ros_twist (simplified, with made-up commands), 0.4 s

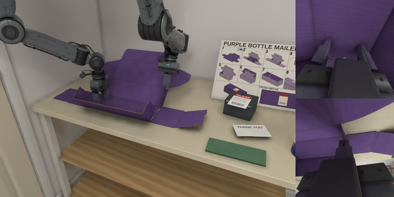R 416 -175 90, -31 2 -95, 6 -100 -4, 2. L 288 124 15, 0 0 -100, -100 -3 0, 68. Base. Camera -510 -564 567, 78 41 -47, 45 -89 -3

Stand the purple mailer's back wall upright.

right_twist: {linear: {x: -0.067, y: -0.003, z: 0.017}, angular: {x: 0.00, y: -0.69, z: 0.00}}
right_gripper: {position: 0.000}
left_twist: {linear: {x: 0.000, y: 0.000, z: 0.000}, angular: {x: 0.00, y: 0.00, z: 0.00}}
left_gripper: {position: 0.068}
cmd_vel: {linear: {x: 0.000, y: 0.000}, angular: {z: 0.000}}
